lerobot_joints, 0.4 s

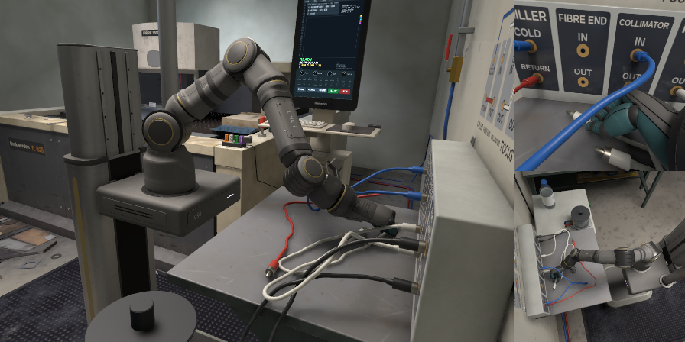R joints -20 45 -38 105 -56 -49 105, 605 12 11, 27 62 -74, 95 -29 11, 0, tips 16 30 105, 14 45 106, 6 37 57. Torso joints 503. Base. Camera 633 -671 318, -41 87 -28, 90 44 3
{"j1.pos": -19.9, "j2.pos": 45.2, "j3.pos": -38.0, "j4.pos": 105.2, "j5.pos": -55.8, "j6.pos": -48.8, "j7.pos": 105.1, "grip.pos": 0, "thumb_x.pos": 16.2, "thumb_y.pos": 30.2, "thumb_z.pos": 105.1, "index_x.pos": 14.1, "index_y.pos": 44.6, "index_z.pos": 105.9, "middle_x.pos": 5.5, "middle_y.pos": 36.9, "middle_z.pos": 57.4, "t1.pos": 503.5, "forward.pos": 0.0, "left.pos": 0.0, "turn_left.pos": 0.0}

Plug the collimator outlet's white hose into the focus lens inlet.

{"j1.pos": -19.5, "j2.pos": 43.5, "j3.pos": -38.7, "j4.pos": 107.0, "j5.pos": -57.3, "j6.pos": -49.6, "j7.pos": 105.2, "grip.pos": 0, "thumb_x.pos": 13.1, "thumb_y.pos": 40.4, "thumb_z.pos": 101.9, "index_x.pos": 15.6, "index_y.pos": 35.1, "index_z.pos": 103.0, "middle_x.pos": 5.5, "middle_y.pos": 36.8, "middle_z.pos": 57.1, "t1.pos": 503.1, "forward.pos": 0.0, "left.pos": 0.1, "turn_left.pos": 0.0}
